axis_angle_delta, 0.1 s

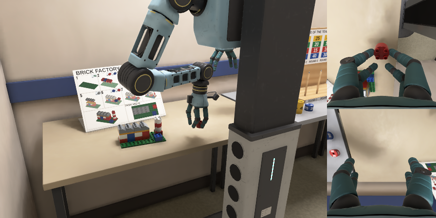R 367 -187 256, 0 0 -100, 0 100 0, 112, tips 19 -66 131, 19 66 131, -19 66 131, -19 -66 131. L 172 86 78, 1 8 -100, -100 10 0, 27, tips 19 22 131, 19 -22 131, -19 -16 130, -19 16 130. Base. Camera -668 616 510, 85 -39 -35, -42 -91 -2

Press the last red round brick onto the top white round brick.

right position: 0.0 0.0 0.0; rotation: -1.00 0.05 -0.04 0.1
left position: 2.5 3.4 3.7; rotation: 0.27 0.11 -0.96 0.5; gripper: 1.2; thumb: 0.0 -0.5 -0.1; index: 0.0 0.8 -0.2; middle: 0.0 0.0 0.0; ring: 0.0 0.0 0.0
base: 0.0 0.0 0.0
